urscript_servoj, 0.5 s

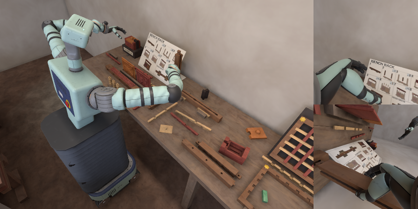R joints 87 58 -84 90 53 -14 -20, 680 -115 207, 85 0 -52, 1 100 1, 28, tips 14 19 104, 20 60 105, 5 60 105. L joints 45 108 -34 120 73 -31 121, 542 332 341, 47 -67 -57, -82 -57 0, 70, tips 13 2 105, 20 -81 105, 5 -81 105. Torso joints 214. Base. Camera -159 -858 1001, 45 52 -72, 75 -66 0
servoj([1.5218, 1.0112, -1.4728, 1.5665, 0.9222, -0.2434, -0.3510]) # right
rq_move(165) # right
set_thumb([0.014, 0.019, 0.104]) # right
set_index([0.020, 0.060, 0.105]) # right
set_middle([0.005, 0.060, 0.105]) # right
servoj([0.7865, 1.8804, -0.5908, 2.0887, 1.2825, -0.5413, 2.1162]) # left
rq_move(32) # left
set_thumb([0.013, 0.002, 0.105]) # left
set_index([0.020, -0.081, 0.105]) # left
set_middle([0.005, -0.081, 0.105]) # left
set_torso([0.214])
set_base([0.000, 0.000, 0.0000])

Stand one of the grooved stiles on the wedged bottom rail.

servoj([1.4871, 1.0024, -1.4410, 1.5650, 0.8924, -0.2621, -0.3361]) # right
rq_move(213) # right
set_thumb([0.014, 0.038, 0.099]) # right
set_index([0.019, 0.049, 0.102]) # right
set_middle([0.005, 0.049, 0.101]) # right
servoj([0.7858, 1.8816, -0.5911, 2.0892, 1.2818, -0.5397, 2.1167]) # left
rq_move(33) # left
set_thumb([0.013, 0.003, 0.104]) # left
set_index([0.020, -0.080, 0.105]) # left
